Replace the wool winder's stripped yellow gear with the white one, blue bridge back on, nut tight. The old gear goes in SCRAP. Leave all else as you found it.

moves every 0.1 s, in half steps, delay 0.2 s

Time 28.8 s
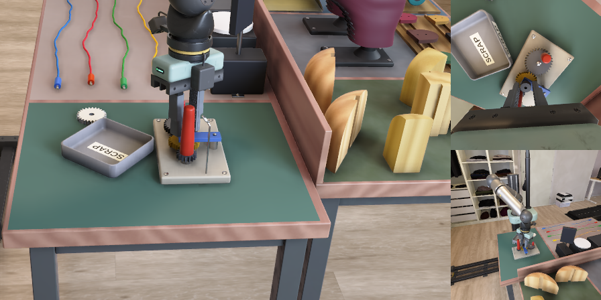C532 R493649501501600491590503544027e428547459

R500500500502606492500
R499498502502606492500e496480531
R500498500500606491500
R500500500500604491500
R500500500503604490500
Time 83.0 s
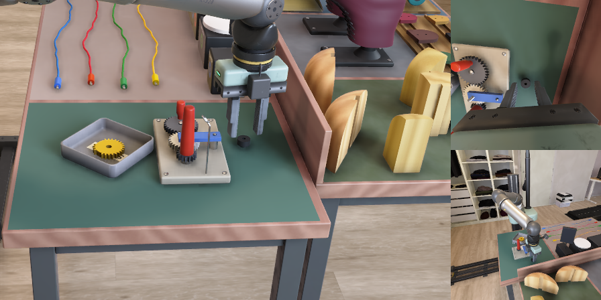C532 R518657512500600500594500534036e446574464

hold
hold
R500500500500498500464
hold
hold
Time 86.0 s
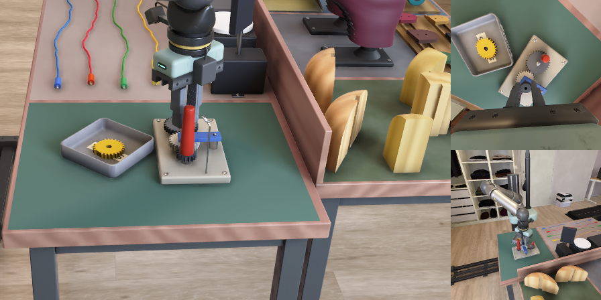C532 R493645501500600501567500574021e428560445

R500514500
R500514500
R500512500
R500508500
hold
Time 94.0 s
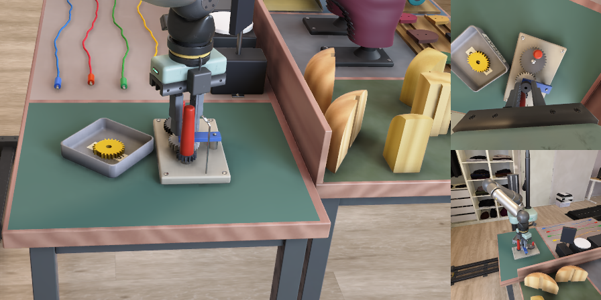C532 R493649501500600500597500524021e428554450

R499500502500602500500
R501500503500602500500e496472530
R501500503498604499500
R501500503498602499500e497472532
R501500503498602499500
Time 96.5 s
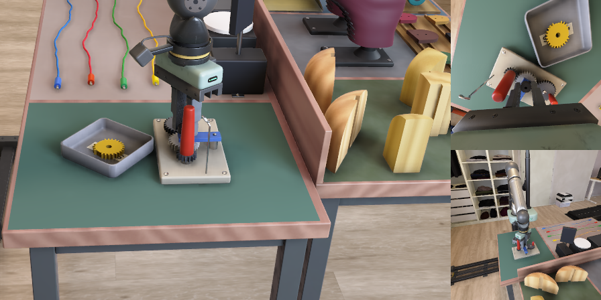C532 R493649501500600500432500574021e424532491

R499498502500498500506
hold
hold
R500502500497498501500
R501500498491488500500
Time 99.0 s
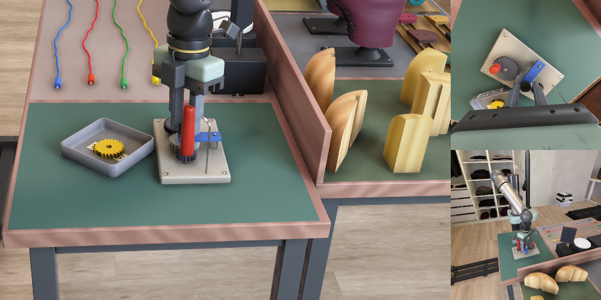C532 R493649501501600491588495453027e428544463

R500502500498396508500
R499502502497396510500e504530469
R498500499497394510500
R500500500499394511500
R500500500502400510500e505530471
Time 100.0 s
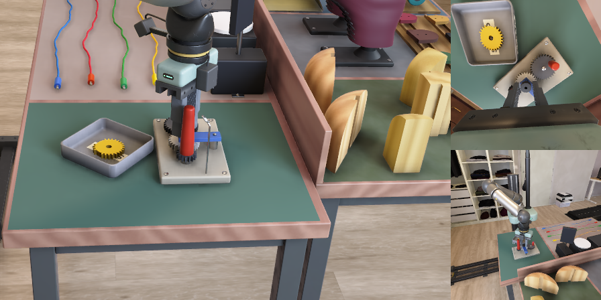C532 R493649501500600499546501589027e429559447

R501502498500506500500
R502502501502528501500
R502502501502554501500e499488511
R502502501500578500500
R502502501500596500500e496474521
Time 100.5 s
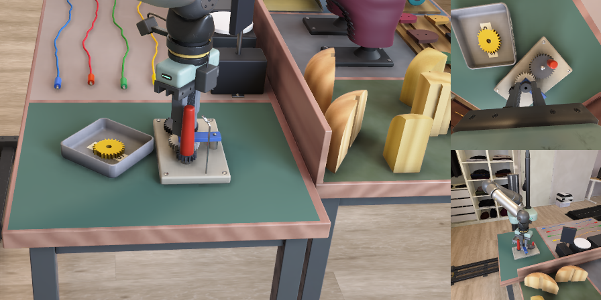C532 R493649501500600500562500578021e428557448

R502502501500604500500
R502502501500604500500
R500502500500604500500e495472529
R500502500498602499500
R500502500498602499500
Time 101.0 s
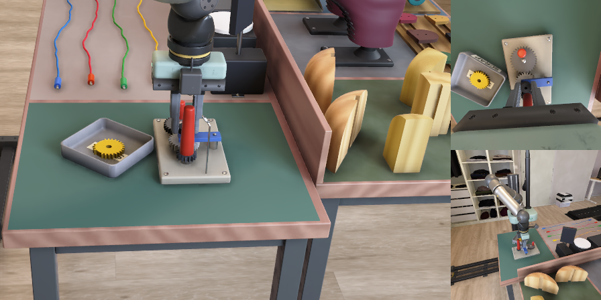C532 R493649501500600500600500494021e427549455

R500502500498602499500e496474531
R500502500498602499500
R500500500498602499500
R499500502498602499500
R499500502498602499500e496480534
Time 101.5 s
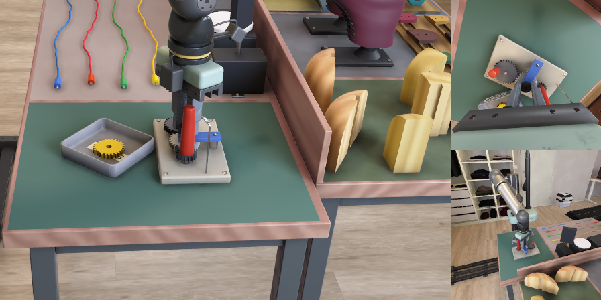C532 R494649501500600501551501414021e426542465

R499500502498602499500
R499500502498602499500
R499500502498602499500
R499500502497602501500
R499500502499602502500e500488536
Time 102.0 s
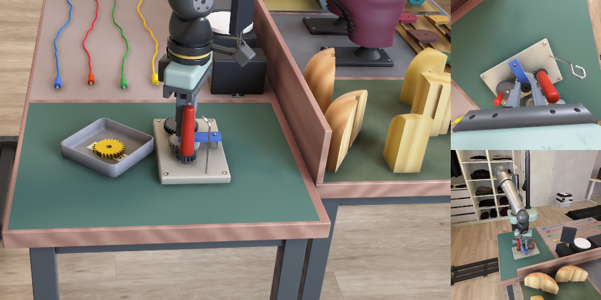C532 R494649501500600501457501410021e425537475

R498500504499602502500
R498500504499602502500
R498500504499602502500e499492533
R498500504499604502500
R500500504499602502500
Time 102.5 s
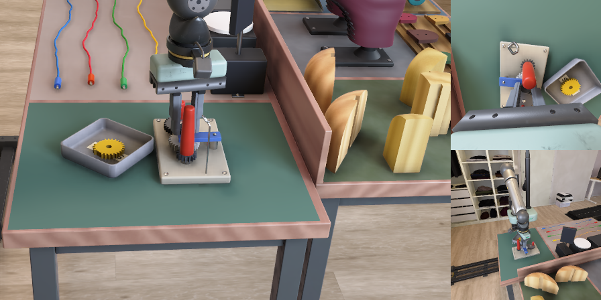C532 R493649501501600500401501485021e425533484

R500500504499602502500
R500500504500598500500e502496528
R500500504500572500500
R501500503500542500500
R501500503500518500500
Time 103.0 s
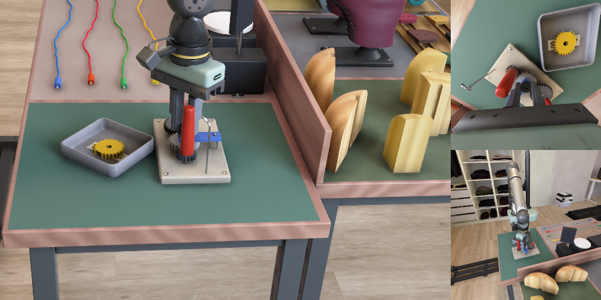C532 R493649501500600500426500567021e425532492

hold
R501500503500500500500
hold
R501500503500498500510
R501500503500498500506
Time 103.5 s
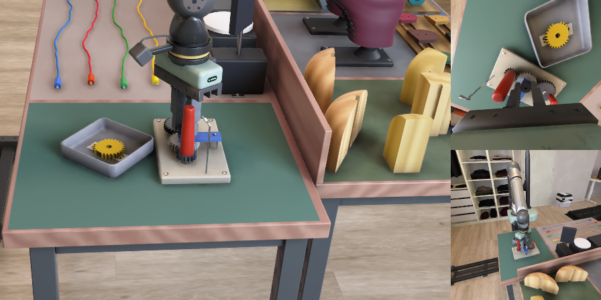C532 R493649501500600500432500574024e425532493

R501500503499496502500
R500500500491488500500
R501500498483472498500
R500498500487438500500
R499500497495408506500
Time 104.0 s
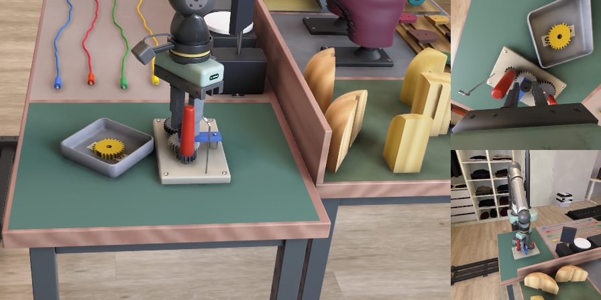C532 R493649501501600492421506561027e425532496

R499500497497396510500
R500500500499396511500e504508462
R500500500499396511500
R501500498500396509500
R499500502500394509500e503508463
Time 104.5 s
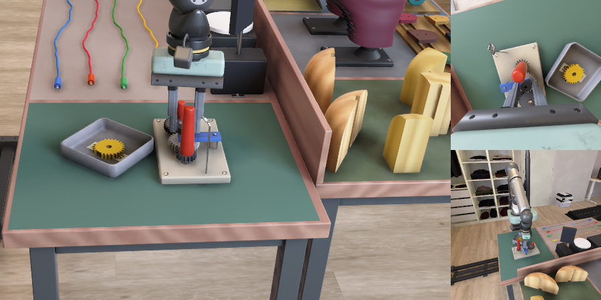C532 R493649501501600491403499477027e425533489

R500500500498394508500
R501502498497396510500
R500502500499396511500e505516462
R500500500499394511500
R500500500500394509500
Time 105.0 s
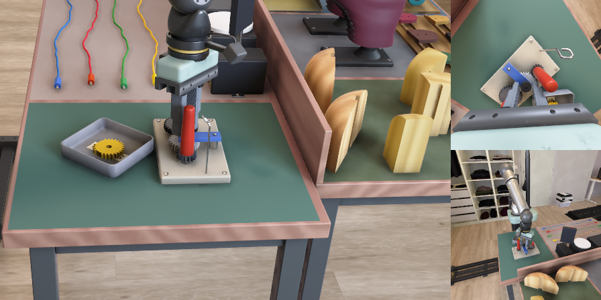C532 R493649501501600491477492403027e426536479

R499500502498396508500e504516462
R498500499498396508500
R501500498497394510500
R500500500499394511500
R500500500499396511500e505524462
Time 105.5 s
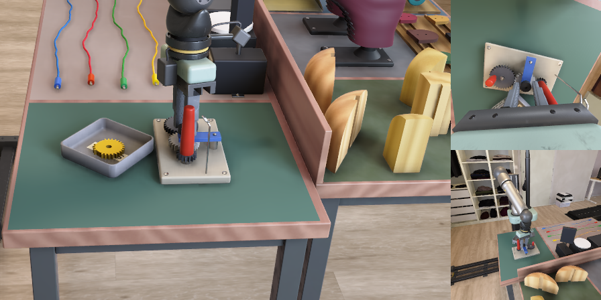C532 R493649501502600491563492423027e427540469

R500500500498396508500
R502502501498394508500
R500500500499394511500e505528467
R500500500499396511500
R500500500498396508500e504528469
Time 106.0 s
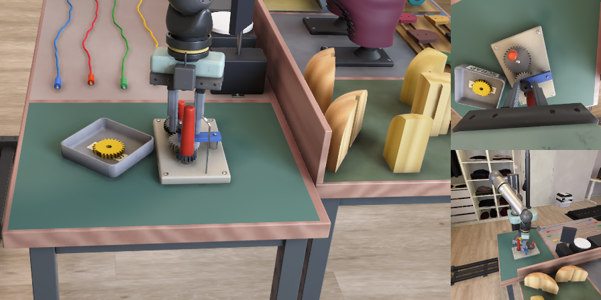C532 R493649501501600492598501521027e428547460

R499500502498394508500
R500502500500400509500
R500502500510428507500
R499502502516458504500e494530459
R500502500513482502500
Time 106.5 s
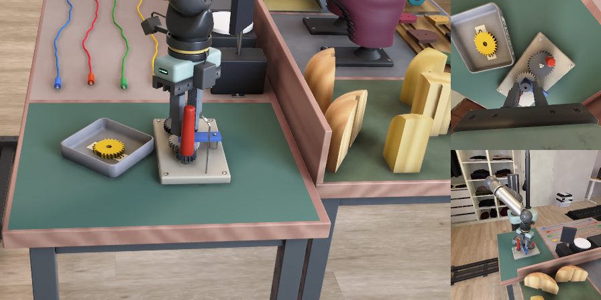C532 R493649501501600494553504585027e429554452

R499500502504494502473
R499500502500500500500
R499500502500506500500
R499500502500528500500
R499500502500554500500
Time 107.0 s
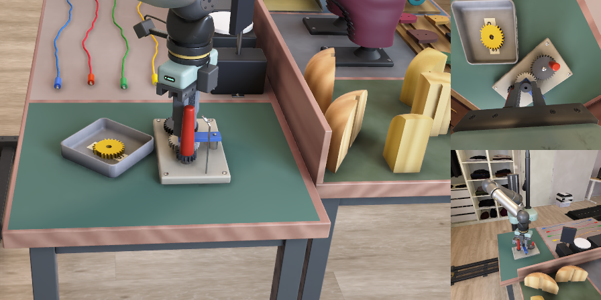C532 R493649501500600500547500588021e428557448

R499500502500578500500
R499500502500594500500e496474525
R499500502500602500500
R499500502500604500500
R499500502500604500500e496472530
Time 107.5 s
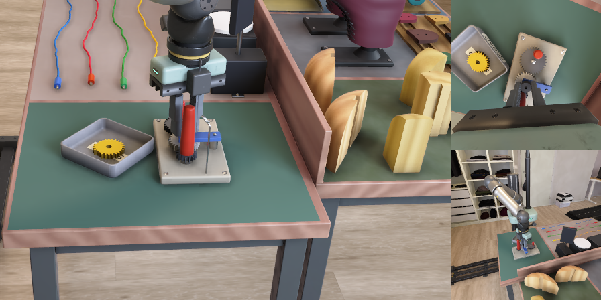C532 R493649501500600500597500524021e427550454

R499500502500602500500
R499500502500602500500
R499500502500602500500
R499500502500602500500e496478534
R499500502500604500500
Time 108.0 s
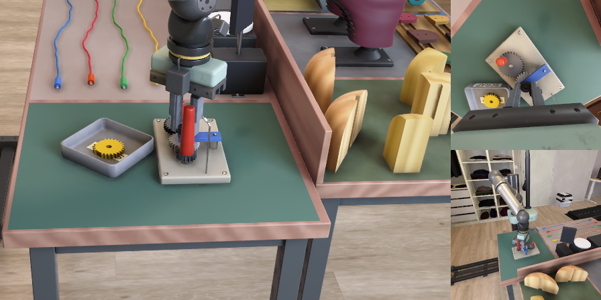C532 R493649501500600500580500440021e427543464

R499500502498604499500
R499500502498602499500e498482535
R499500502498602499500
R499500502498602499500
R499500502498602499500
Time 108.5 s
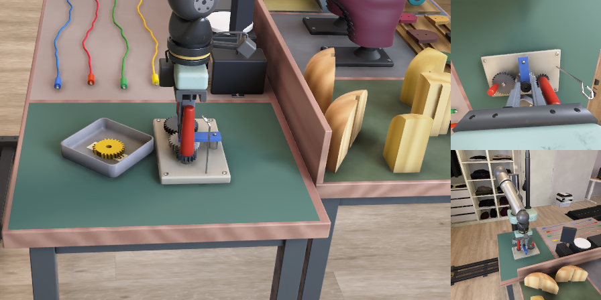C532 R493649501500600501485500401021e426538473

R499500502498602499500
R499500502498602499500e498490535
R499500502498602499500
R499500502498604499500
R499500502499602502500
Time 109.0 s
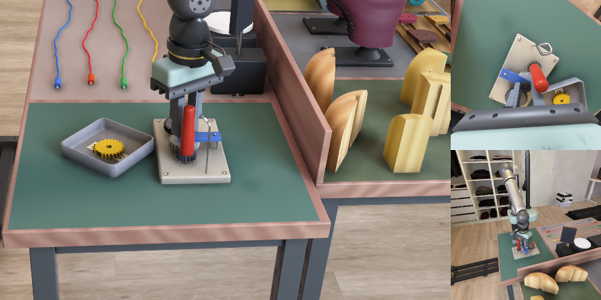C532 R493649501500600501414500448021e425534483

R499500502499602502500
R499500502500602500500e500496531
R499500502499602502500
R499500502499598502500
R499500502500572500500
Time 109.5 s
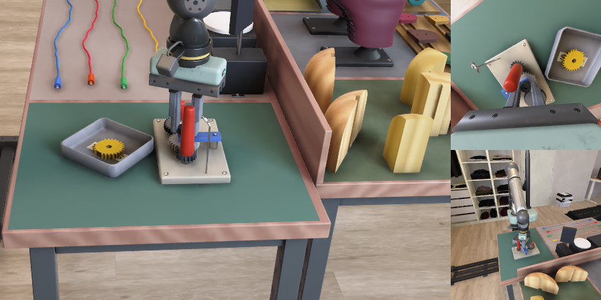C532 R493649501500600500414500550021e425532492

R499500502500542500500
R499500502499520502500
hold
hold
R499500502500498500510
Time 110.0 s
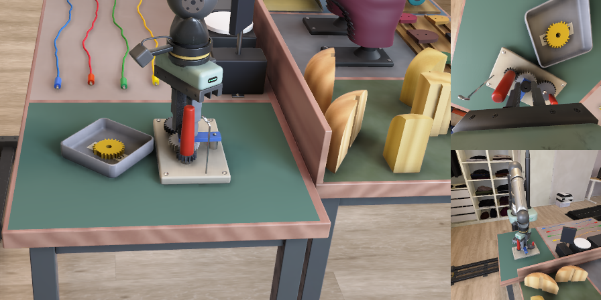C532 R493649501500600500432500573021e425532496

R499500502500498500506
hold
hold
R501500498497498501500
R501498498491488500500
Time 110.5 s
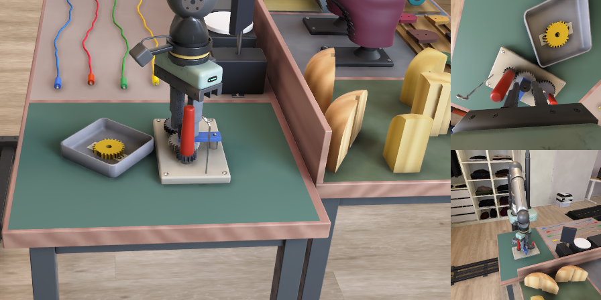C532 R493649501500600500432500573027e425532497

R501498498483472498500
R500498500487438500500e499500497
R500500500495408506500
R500500496497398510500
R500500500499396511500
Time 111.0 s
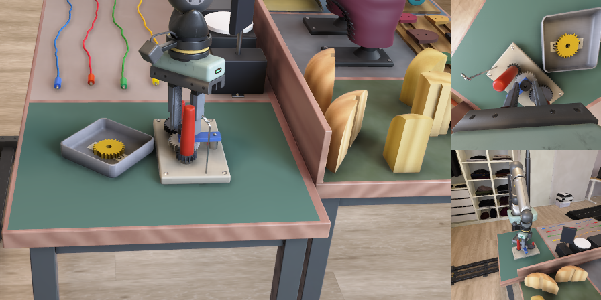C532 R493649501502600491404504527027e424532496

R500500500499396511500
R500502500500396509500e504506462
R500502500500394509500
R501500498498394508500
R499500502498394508500e503510463
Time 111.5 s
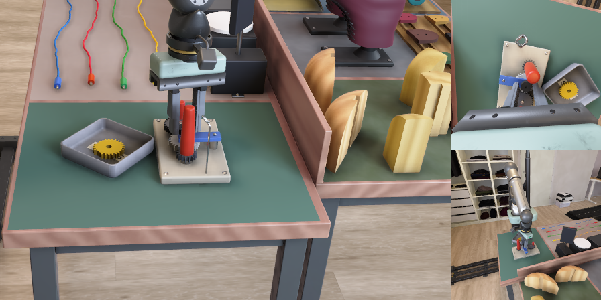C532 R494649501501600492426495433027e425533487

R499500502497396510500
R501500498499396511500
R500500500499394511500
R498500499497394510500e504516462
R500500500498396508500
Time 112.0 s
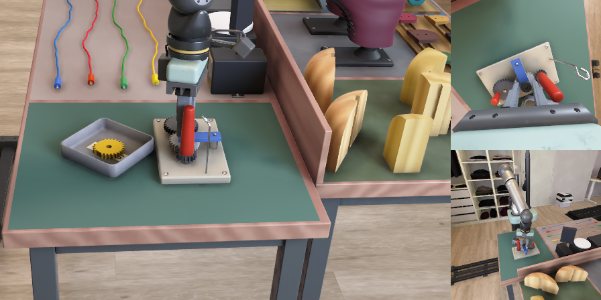C532 R493649501501600491507491401027e426536478

R500500500500396509500
R500502500499396511500
R500502500497394510500
R500500500498394508500e505524462
R500500500500396509500
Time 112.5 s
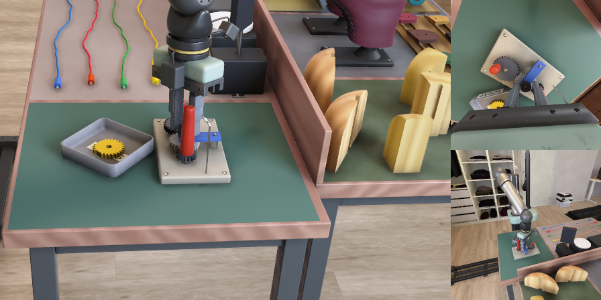C532 R493649501501600491588495453027e427541468

R501500498499396511500
R500500500497394510500
R500500500498394508500e505526467
R500500500500394509500
R500502500500400509500
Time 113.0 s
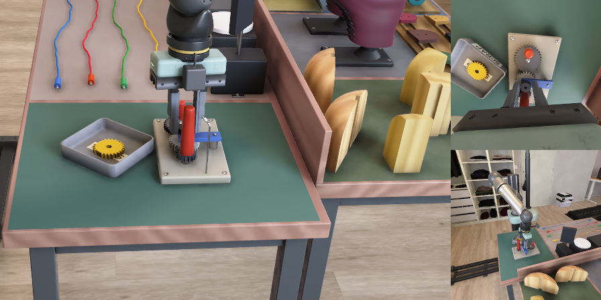C532 R493649501501600491581504558027e428548459

R501502503508428506500
R499502502516460504500e494530459
R500502500513482502500
R500500500504494500473
R499500502502500501500
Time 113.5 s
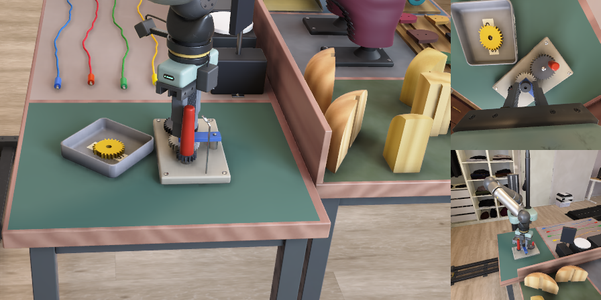C532 R493649501500600500545500589027e428555450

R499500502502508501500
R501500503500528500500
R501500503500552500500
R499500502500578500500
R499500502500596500500e496474525
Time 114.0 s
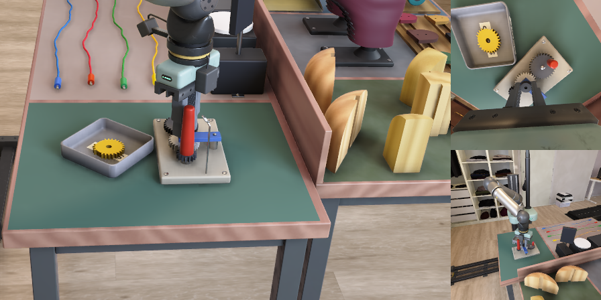C532 R493649501500600500563500578021e428553452

R499500502500602500500
R499500502500604500500
R499500502500604500500
R499500502500602500500e496476531
R499500502500602500500
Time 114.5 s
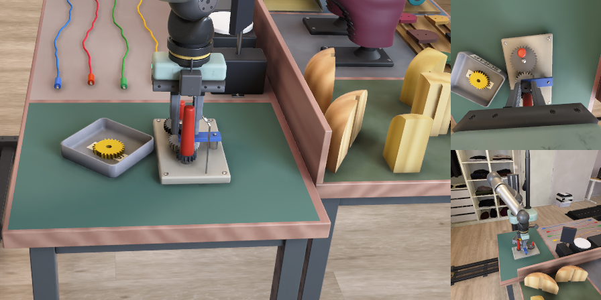C532 R493649501500600500600500494021e427545460

R499500502500602500500
R499500502498604499500
R499500502498604499500e498480535
R499500502498602499500
R499500502498602499500
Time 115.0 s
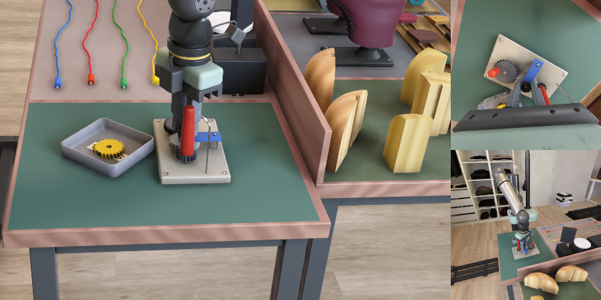C532 R493649501500600500551500414021e426539469

R499500502498602499500
R499500502498602499500
R499500502498602499500e498488535
R499500502498602499500
R499500502498602499500
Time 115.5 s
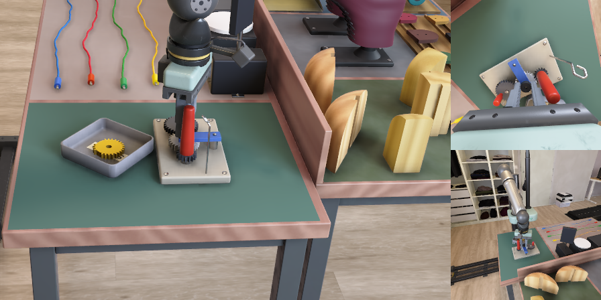C532 R493649501500600501449501414021e425535479

R499500502499604502500
R499500502499602502500
R499500502499602502500e499496533
R499500502499602502500
R499500502499602502500
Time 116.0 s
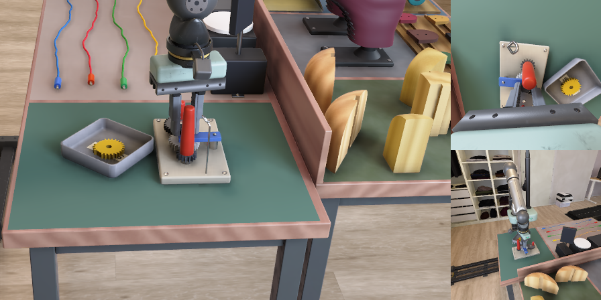C532 R493649501501600500400501495021e425533489

R499500502499602502500
R499500502499598502500
R499500502499572502500e502500519
R499500502500542500500
R499500502500520500500
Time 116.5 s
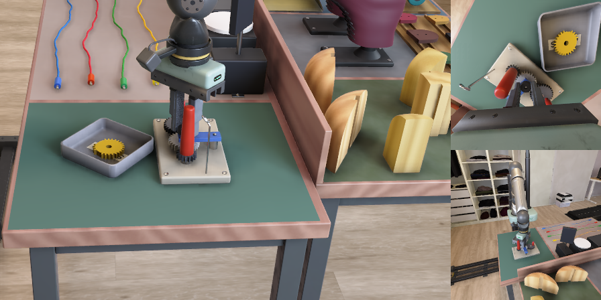C532 R493650501501600500428500569021e425532497

hold
hold
R499500502500498500510
R499500502500498500506
hold
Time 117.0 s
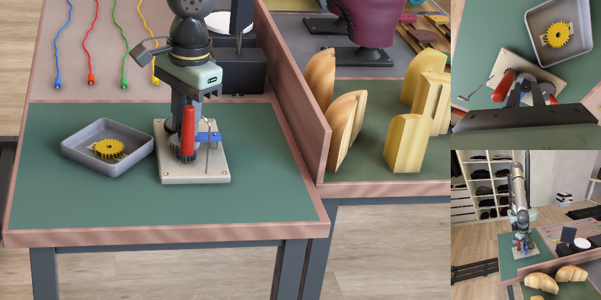C532 R493650501501600500432500573031e425532498

hold
R501500498499498502500
R501498498491488500500
R501498498483472498500
R500498500487440500500
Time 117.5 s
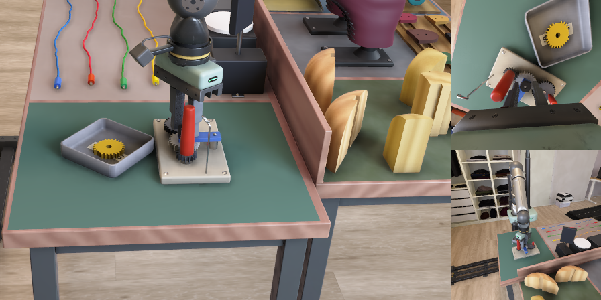C532 R493649501500600497429502570027e425532499

R501500498495410506500
R499500497497396510500
R500500500497394510500e504504462
R499500502499396511500
R500502500500396509500
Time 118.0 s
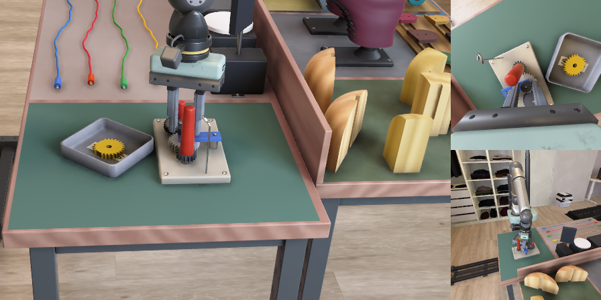C532 R493649501501600491400501497027e425532495

R500502500500394509500
R500500500499394511500
R500500500497394510500
R500500500498396508500e504510462
R500500500500396509500
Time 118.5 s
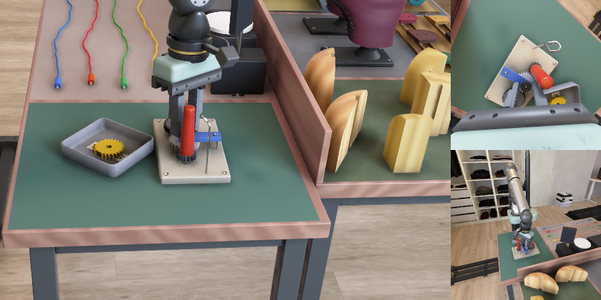C532 R493649501501600491449493414027e425534486

R501500498499396511500
R500500500497394510500
R500502500498394508500
R500502500500394509500e504518460
R500500500499396511500
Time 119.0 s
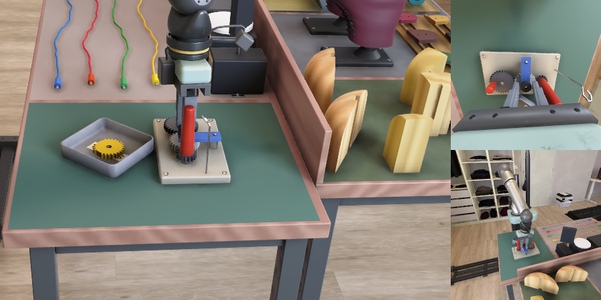C532 R493649501502600491555492417027e426537477

R500500500497396510500
R499500502498394508500e504520464
R500500500500394509500
R501500498499396511500
R500500500497396510500e505524467
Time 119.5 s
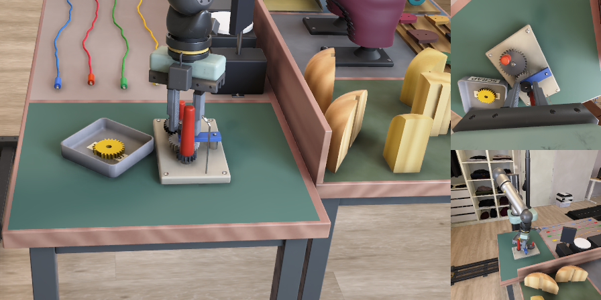C532 R493649501501600492600498492027e427542466

R500500500498394508500
R500500500500394509500
R500502500500400509500e503528468
R500502500508428506500
R499500502516460504500
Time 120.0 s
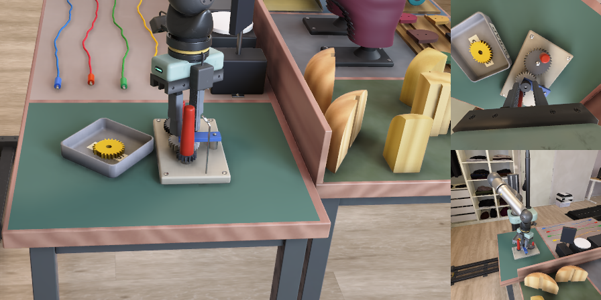C532 R493649501501600493556506583027e429549457

R499500502513482502500
R500502500506494501473
R501500503502500501500
R502500501500508500500
R502500501500530500500
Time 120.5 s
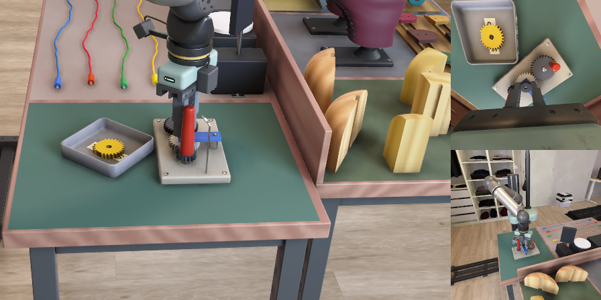C532 R493649501500600500545500589021e428553452

R502500501500556500500
R502500501500580500500e498480521
R502500501500598500500
R502500501500606500500
R500500500500608500500e496472534
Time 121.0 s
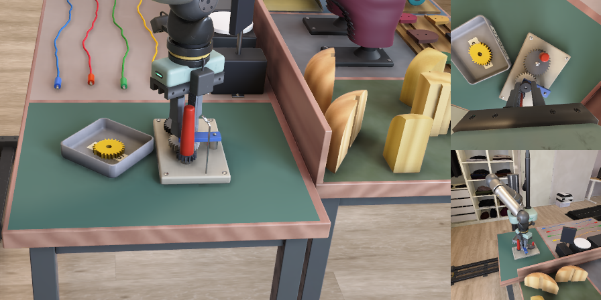C532 R493649501500600500587500549021e427548457

R500500500500608500500
R500500500498608499500
R499500502498608499500e497478537
R499500502498606499500
R499500502500606500500
